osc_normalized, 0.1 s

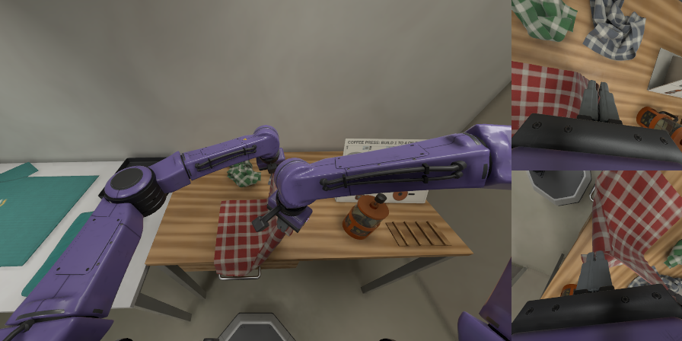R 363 -79 1093, 8 0 -100, 68 73 6, 2. L 609 -72 1062, 33 -21 -92, 5 -97 24, 6. Base. Head 0 45. Camera 132 0 1544, 71 0 -71, 0 -100 0

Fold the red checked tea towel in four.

[-0.010, 0.041, -0.013, 0.008, 0.015, 0.000, 0.98, -0.007, 0.044, -0.006, -0.021, 0.006, 0.000, 1.00, 0.000, 0.000, 0.000, 0.000, 0.000]
